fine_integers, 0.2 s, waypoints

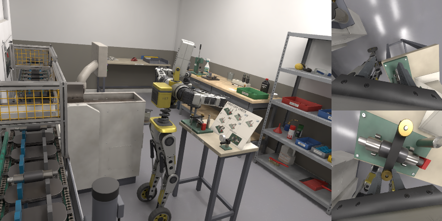R 292 73 129, 1 0 -100, 60 -80 0, 29. L 312 319 231, 0 1 -100, 88 -47 0, 60. Base. Camera -808 -1735 862, 39 86 -33, 92 -38 12
29206,7319,12861,29805,9906,132,2883,31246,31904,23121,-26889,-16130,-71,5989,0,0,0

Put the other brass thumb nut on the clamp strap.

29173,7266,12761,31319,2163,48,1920,31267,31913,23127,-26889,-16131,-69,5989,-4,-1,2
